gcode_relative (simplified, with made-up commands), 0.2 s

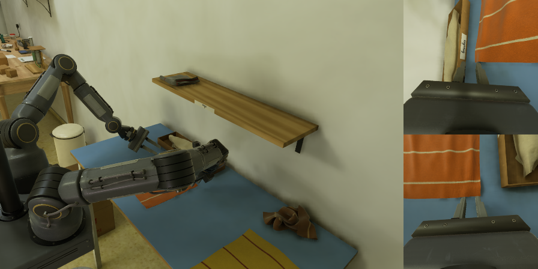R 565 -203 48, 3 47 -88, 100 0 3, 22. L 577 94 46, 64 -55 -53, -64 0 -77, 24. Base. Camera -74 -911 784, 60 64 -48, 75 -66 6

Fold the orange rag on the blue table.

T1 G91 G1 X-2.9 Y-11.3 Z11.9
T2 G91 G1 X-4.6 Y20.9 Z7.5 A0.1 B0.3 C0.0 S25.8
